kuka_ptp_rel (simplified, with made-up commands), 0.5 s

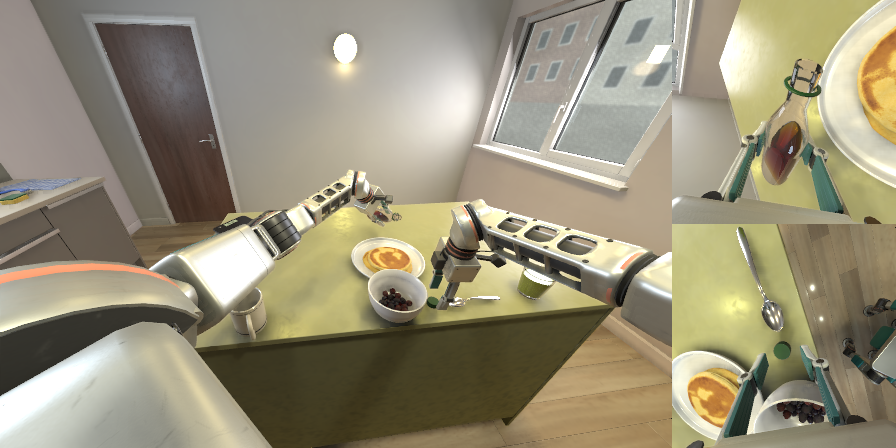R joints 94 -12 -107 46 -104 85 -93, 651 96 58, 15 9 -98, -80 -58 -17, 56. L joints 72 26 -45 40 -139 64 -114, 893 393 109, 69 -14 -71, -71 9 -70, 51. Torso joints 333. Camera 113 55 546, 69 52 -50, 60 -80 0

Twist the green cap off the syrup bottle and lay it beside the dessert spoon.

R: PTP_REL {A1 9.51, A2 8.42, A3 3.07, A4 17.02, A5 0.77, A6 5.10, A7 5.83}
L: PTP_REL {A1 -3.74, A2 2.58, A3 -0.44, A4 4.54, A5 3.16, A6 -6.87, A7 -12.80}
L: GRIP(41.6)
